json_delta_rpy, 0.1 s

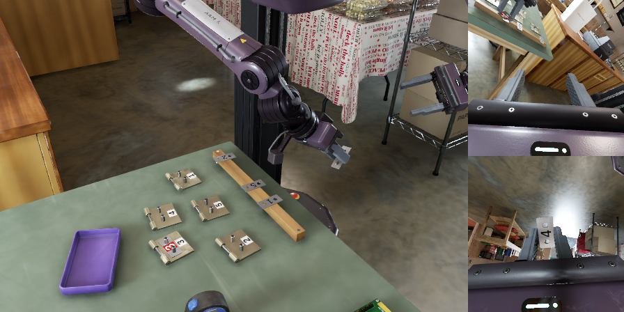R 480 -291 112, 24 67 -71, -96 8 -25, 24. L 472 -30 167, -54 -81 -25, -75 32 58, 66. Camera 974 -957 636, -66 51 -55, 61 79 0

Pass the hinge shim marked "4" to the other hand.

{"right": {"position": {"x": -1.5, "y": 12.7, "z": 3.9}, "rotation": {"roll": 3.3, "pitch": -1.7, "yaw": 0.8}, "grip": 0.14}, "left": {"position": {"x": 1.4, "y": -0.7, "z": -0.5}, "rotation": {"roll": -0.4, "pitch": 2.8, "yaw": 2.7}}}
